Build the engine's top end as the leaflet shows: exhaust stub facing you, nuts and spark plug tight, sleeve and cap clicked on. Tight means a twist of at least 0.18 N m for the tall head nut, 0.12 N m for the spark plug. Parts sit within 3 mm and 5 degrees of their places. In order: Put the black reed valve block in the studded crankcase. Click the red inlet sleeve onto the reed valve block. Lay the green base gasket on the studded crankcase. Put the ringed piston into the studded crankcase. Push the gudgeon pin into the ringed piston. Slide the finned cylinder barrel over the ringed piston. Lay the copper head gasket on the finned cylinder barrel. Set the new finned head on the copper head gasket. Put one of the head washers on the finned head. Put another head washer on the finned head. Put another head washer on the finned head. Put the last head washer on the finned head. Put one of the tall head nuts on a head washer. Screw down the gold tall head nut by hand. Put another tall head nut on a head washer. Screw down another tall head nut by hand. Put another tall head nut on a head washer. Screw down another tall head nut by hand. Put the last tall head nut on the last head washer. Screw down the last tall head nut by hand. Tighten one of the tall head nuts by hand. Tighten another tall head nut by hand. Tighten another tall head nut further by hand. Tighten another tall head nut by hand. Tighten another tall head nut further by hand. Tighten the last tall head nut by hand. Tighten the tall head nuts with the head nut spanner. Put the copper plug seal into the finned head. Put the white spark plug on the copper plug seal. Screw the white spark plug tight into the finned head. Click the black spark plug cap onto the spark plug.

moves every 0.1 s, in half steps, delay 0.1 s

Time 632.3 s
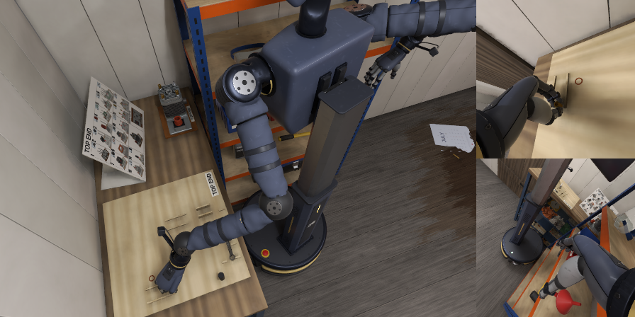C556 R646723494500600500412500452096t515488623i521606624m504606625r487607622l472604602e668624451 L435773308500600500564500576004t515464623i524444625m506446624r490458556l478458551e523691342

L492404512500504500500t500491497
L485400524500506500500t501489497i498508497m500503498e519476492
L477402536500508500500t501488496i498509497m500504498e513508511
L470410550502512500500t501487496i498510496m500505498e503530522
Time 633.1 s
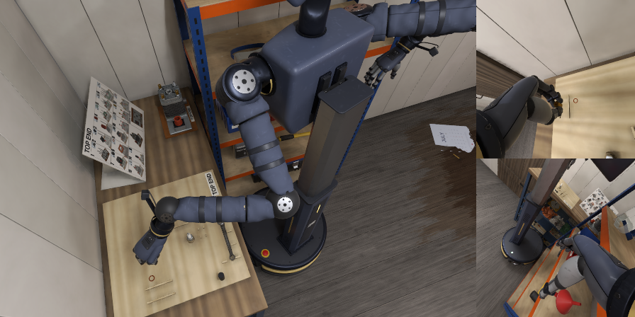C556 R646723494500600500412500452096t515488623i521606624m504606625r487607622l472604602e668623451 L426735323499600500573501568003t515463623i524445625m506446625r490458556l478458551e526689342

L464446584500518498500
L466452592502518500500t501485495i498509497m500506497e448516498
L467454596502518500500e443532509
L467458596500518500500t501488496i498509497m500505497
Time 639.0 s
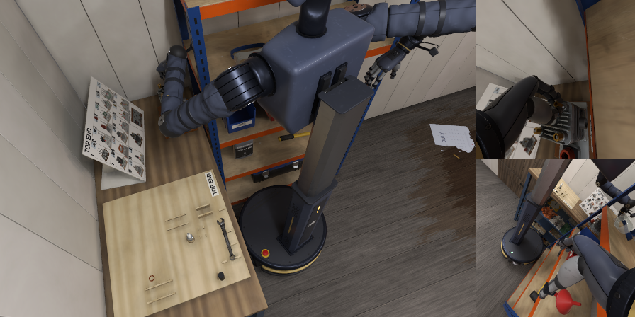C556 R646723494500600500412500452096t515488623i521606624m504606625r487607622l472604602e668623451 L421733516500600500575500434003t515464624i525445626m506446624r489457556l478458550e440697420

Li498506498
hold
hold
hold
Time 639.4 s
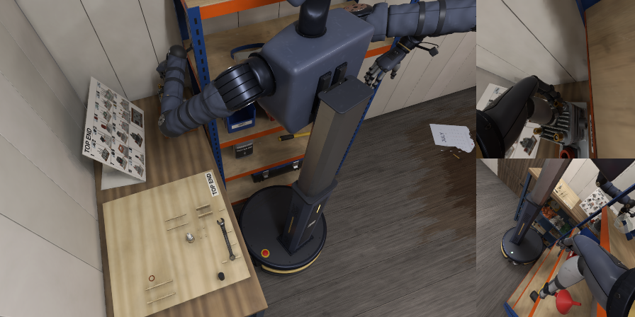C556 R646723494500600500412500452096t515488623i521606624m504606625r487607622l472604602e668623451 L421733516500600500575500434003t516464624i525444626m506446624r489457556l478458550e440697420

L500502502
L498504502
L500508500
L500510500
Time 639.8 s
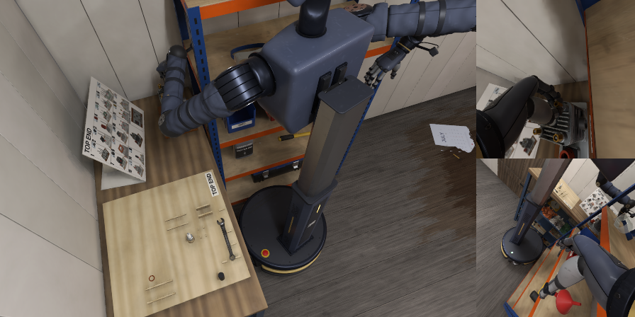C556 R646723494500600500412500452096t515488623i521606624m504606625r487607622l472604602e668623451 L421733517500600500575500434003t516463623i525444626m506446624r489457556l478458550e440697420

L502512500i498508497
L502512500
L502510500t500491497
L502508500t500489496i497508497m499506497
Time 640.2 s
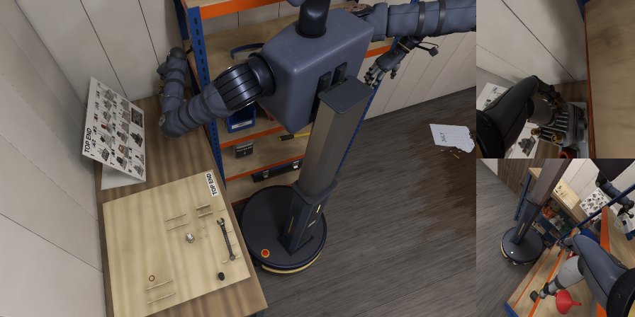C556 R646723494500600500412500452096t515488623i521606624m504606625r487607622l472604602e668623451 L421735517500600500575500434003t516463623i525444626m506446625r489457556l478458550e440698420

Lt500487496i497509497
L502504500t501486495
L502504500i497510496m500507497
hold
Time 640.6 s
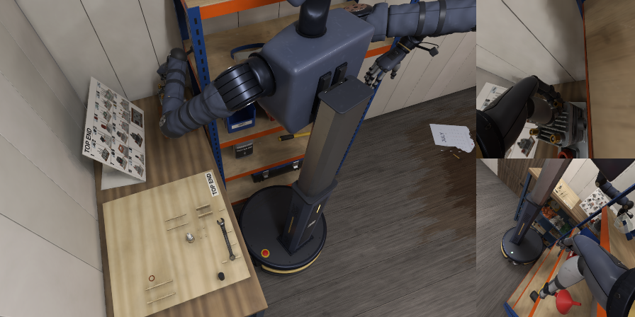C556 R646723494500600500412500452096t515488623i521606624m504606625r487607622l472604602e668623451 L421736517500600501575501434003t515463623i524444626m506446624r489457556l478458550e441698420

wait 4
L502504500500538498500
L500504500498576498500
L500504500500590500500
L502504500500590500500
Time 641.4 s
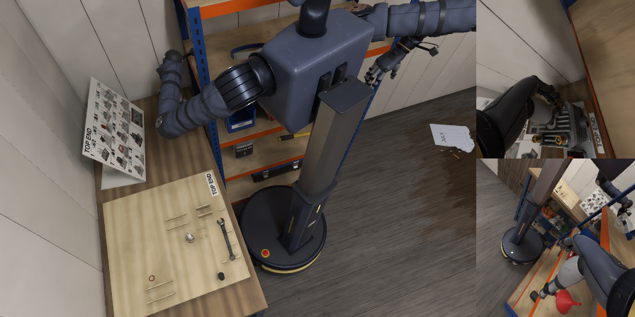C556 R646723494500600500412500452096t515488623i521606624m504606625r487607622l472604602e668623451 L420736517500600500554500416003t516463623i524444626m506446624r489457556l478458550e437695416

L502504500500590500500
L502504500500588498500
L502504500500588498500
L502504500500592500500
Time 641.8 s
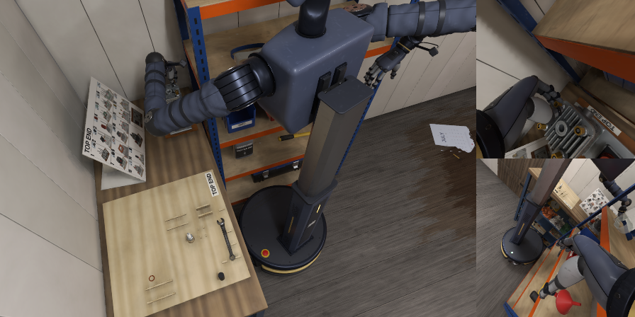C556 R646723494500600500412500452096t515488623i521606624m504606625r487607622l472604602e668623451 L420736517500600500491500400003t516463623i524444626m506447624r489457556l478458550e431687415

L502504500500592500500
L502504500500592498500
L500504500498586498500
L500504500498580500500t499486495m500505498
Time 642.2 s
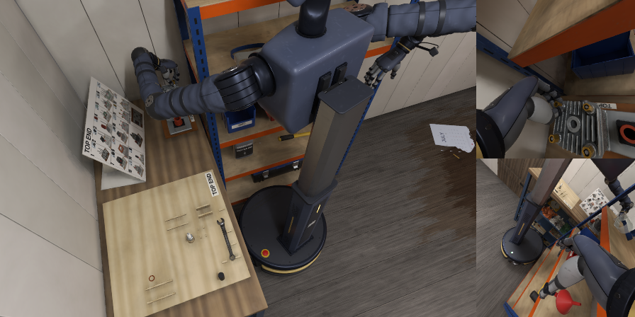C556 R646723494500600500412500452096t515488623i521606624m504606625r487607622l472604602e668623451 L420736517500600500431500428003t517463623i524444625m506447624r489457556l478458550e432682430

L502502500500562500500
L502502500500530500500
hold
hold
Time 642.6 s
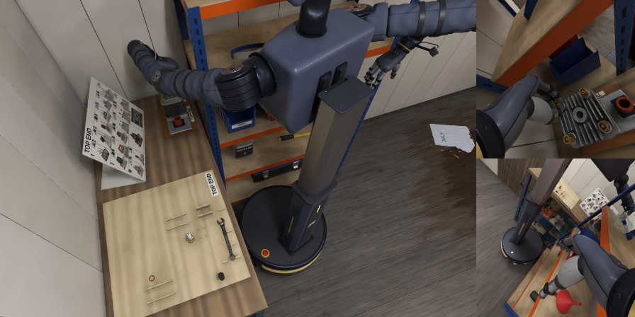C556 R646723494500600500412500452096t515488623i521606624m504606625r487607622l472604602e668623451 L420736517500600500407501462003t516464624i524445625m506448624r489457556l478458550e437674447

hold
hold
hold
Le493488497
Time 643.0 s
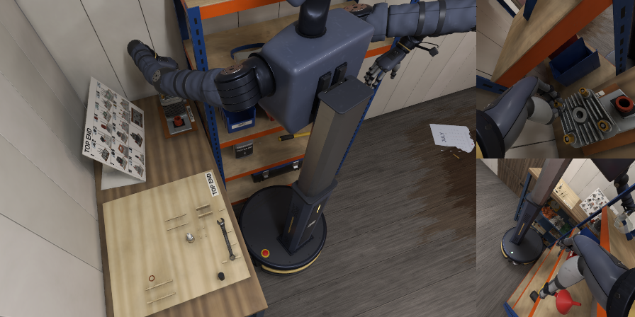C556 R646723494500600500412500452096t515488623i521606624m504606625r487607622l472604602e668623451 L420736517500600500407500463003t516464624i524445625m506448624r489457556l478458550e437674447

hold
Lt498485494i498508497m500504498e489482498
hold
Le492482500
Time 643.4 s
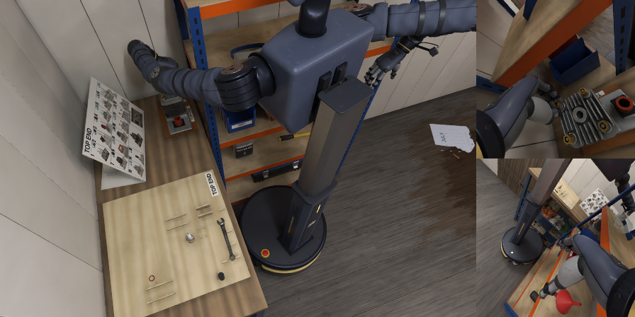C556 R646723494500600500412500452096t515488623i521606624m504606625r487607622l472604602e668623451 L420736517500600500407500463003t516464624i524445625m506448624r489457556l478458550e435671447

Le492480500
Le492480502
hold
hold
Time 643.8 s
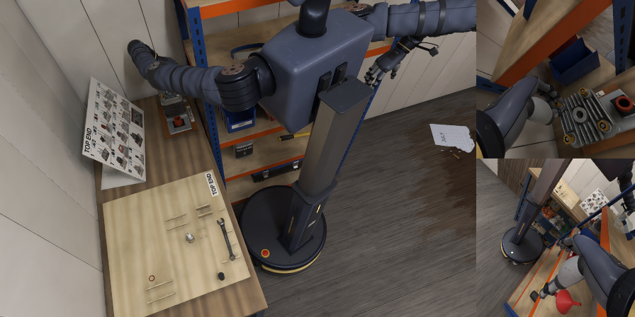C556 R646723494500600500412500452096t515488623i521606624m504606625r487607622l472604602e668623451 L420736517500600500407500463003t516464623i524445625m505448624r489457556l478458550e433667447

hold
Lt499489497i499506498m500503499
L500502498500498500500t500497499i500502499m500501499e495494495
Lt500501500i500499500m500499500
L500502498500494500500t500502500i499497500m500497500
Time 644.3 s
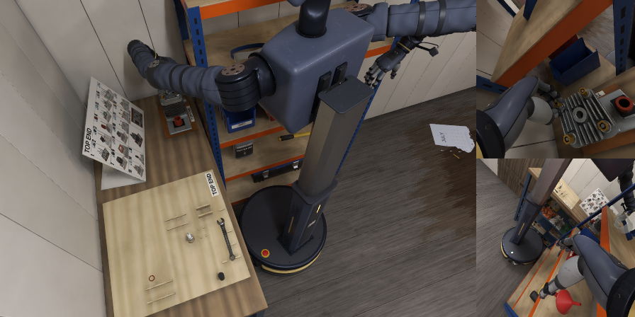C556 R646723494500600500412500452096t515488623i521606624m504606625r487607622l472604602e668623451 L420736517500600500408500462003t516465624i525445625m505447624r489457556l478458550e433666447

L500504500498468500500t500503500i499496500m500496500
L500502498500438500500t500504500i500495500m500494500
L499498496502422500500t500511500i500488500m500487501r500500503l500501501
L498496498502412500500t500508500i500491500r500502506l501502505e457480409
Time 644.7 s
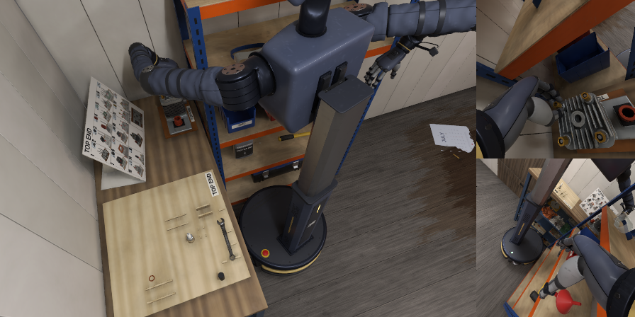C556 R646723494500600500412500452096t515488623i521606624m504606625r487607622l472604602e668623451 L420737517500600499419499441012t516468624i524440625m505443624r489457556l478458550e427667437

L500498500502412500500t500504501m501492501r501504505l501503505
L502496502502428500500r500502505l501502505e476460456
L503496503502442500500r500501505l500500503
L500498502500448500500r500499503l500499503
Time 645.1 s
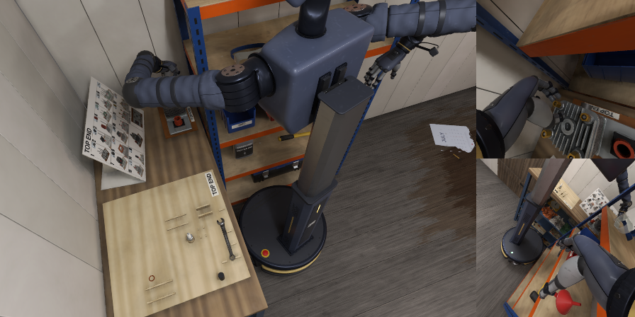C556 R646723493500600500412500452096t515488623i521606624m504606625r487607622l472604602e668623451 L420737517500600499467500406029t515476625i524431625m506431625r490460562l479461556e420661422

L500502500500450500500r500500502l500500502
L500500500500450500500e497492495
L502500500500448500500e501522485
L500500500500448500500l501500501e505538485
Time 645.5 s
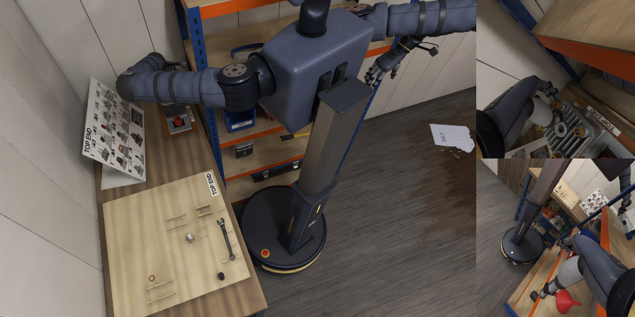C556 R646723494500600500412500452096t515488623i521606624m504606625r487607622l472604602e668623451 L420737517500600499504499400029t515475625i524431625m506431625r490460566l478461559e419655421

L498498500500438500500e510550491
L498500500500420500500
L498500502502426502500
L498498502502460502500
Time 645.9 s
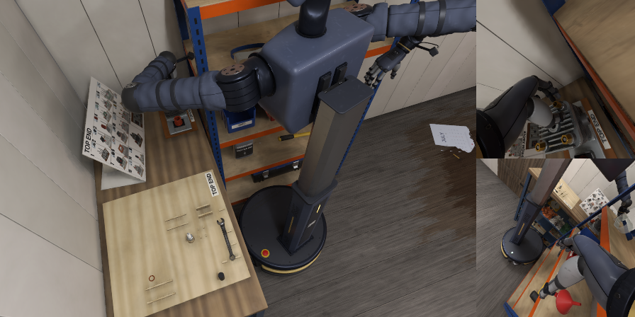C556 R646723494500600500412500452096t515488623i521606624m504606625r487607622l472604602e668623451 L421737517501600499543499410029t515475625i524431625m506431625r490460566l479461560e421665419

hold
hold
hold
hold
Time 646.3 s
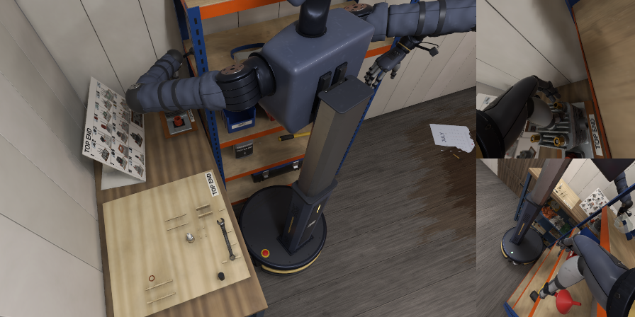C556 R646723494500600500412500452096t515488623i521606624m504606625r487607622l472604602e668623451 L420736517501600501565500424029t515475625i524431625m506431625r490460566l479461560e422667421

L500498502498500502500t500495500i500503500m500503500
L500496502t500494500i500505500m500505500
L500496502498500500500t499494500i500505500m500505500
Lt499495500i500505500m500505500
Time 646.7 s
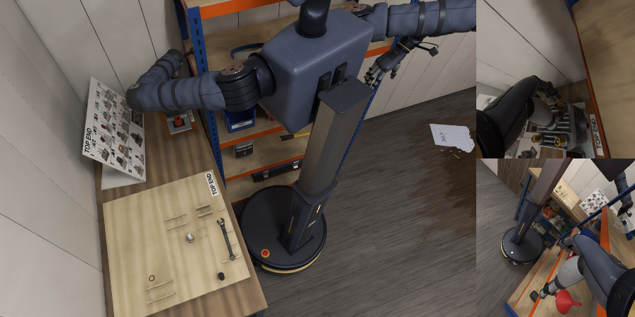C556 R646723494500600500412500452096t515488623i521606624m504606625r487607622l472604602e668623451 L420736517500600500565500424023t516472625i524434625m506434625r490460566l479461560e422667421

Lt500495500i500505500m500505500
L500500498500506500500t500499500i500505500m500505500
L500500500500540500500i500505500m500505500
L500502500500574500500t500500499i500505500m500505500e485468481
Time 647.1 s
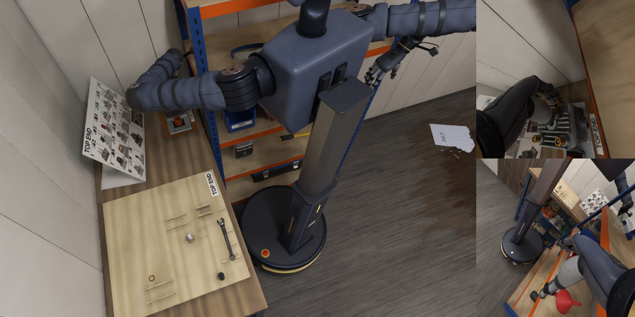C556 R646723494500600500412500452096t515488623i521606624m504606625r487607622l472604602e668623451 L420736517500600499563500423012t515468625i524440625m506440625r490460566l479461560e422666421

L498500500500578500500i500506500m500505500
L498498500500566500500i500506500m500500499
L498500498500560498500t500495499i499502499m500502499
L498500498500558498500t501488497i498504497m500504497r500499498l500500498
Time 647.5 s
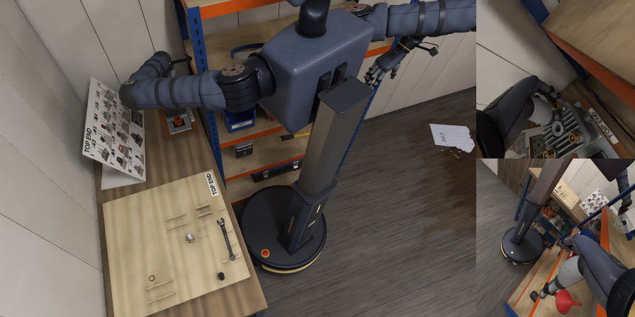C556 R646723494500600500412500452096t515488623i521606624m504606625r487607622l472604602e668623451 L420736518499600499516499401008t515468624i525445626m506445626r490460566l479461560e419660419

L498498500502556500500t501483495i497507496m499508497r500500497
L498498500502556500500t501483494i498509496r500500497l501500497
L498498502502560500500r500500497e518546516
L499498504500572500500r500500497l501500498e529556536
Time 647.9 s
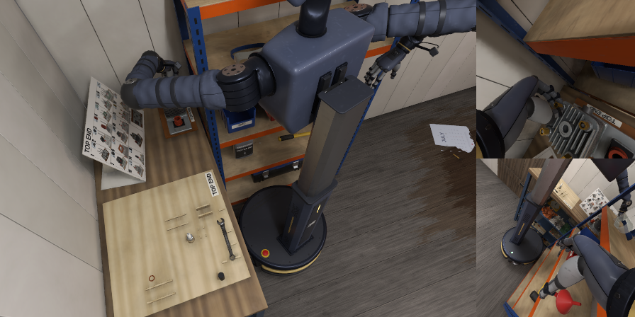C556 R646723494500600500412500452096t515488623i521606624m504606625r487607622l472604602e668623451 L420736517499600499474499403004t516465624i524445625m506447624r490460563l479461557e420662421

L500498502500584500500r500500497l500500498
L503498503500588498500t499485495r500500497l500500498
L503498503500584500500
L502498502500572500500r500499497l500499498
